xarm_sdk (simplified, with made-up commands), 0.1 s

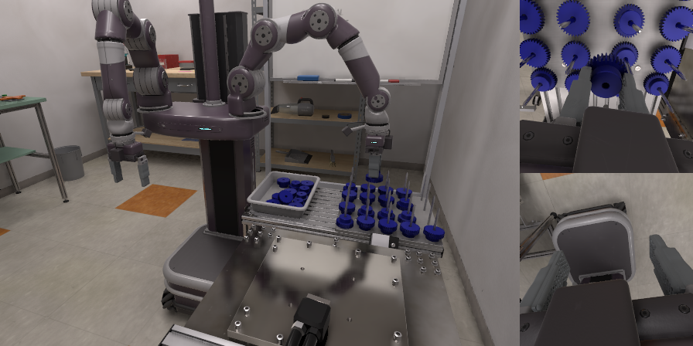R 333 -106 131, 0 0 -100, 0 -100 0, 94. L 75 620 143, 1 7 -100, 99 -13 0, 34. Base. Camera 1045 582 524, -87 -31 -39, -33 94 -2
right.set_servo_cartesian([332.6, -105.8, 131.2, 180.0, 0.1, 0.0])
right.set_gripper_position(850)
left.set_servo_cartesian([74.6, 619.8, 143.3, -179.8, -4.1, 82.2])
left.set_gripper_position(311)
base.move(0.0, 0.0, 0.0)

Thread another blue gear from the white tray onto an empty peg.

right.set_servo_cartesian([332.5, -105.6, 131.2, 180.0, 0.1, 0.0])
left.set_servo_cartesian([85.9, 674.5, 143.1, -179.7, -6.5, 83.2])
left.set_gripper_position(228)
base.move(0.0, 0.1, 0.0)
